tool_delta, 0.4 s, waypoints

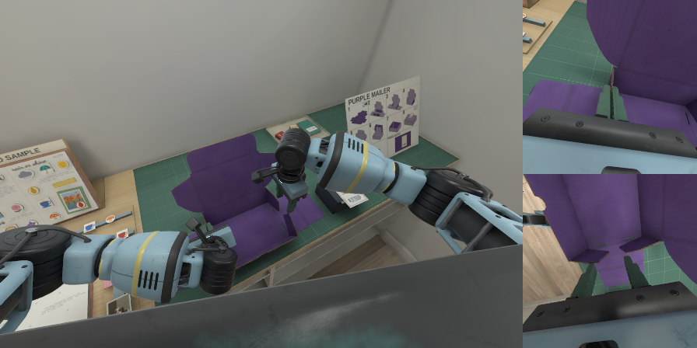R 71 514 355, 0 100 0, -45 0 89, 50. L -160 563 294, -35 57 74, 90 -2 45, 2. Base. Camera 630, 0 74 67, 100 0 0

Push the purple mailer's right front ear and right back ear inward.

R496491520500500499552 L496499503501502501498 B500500500
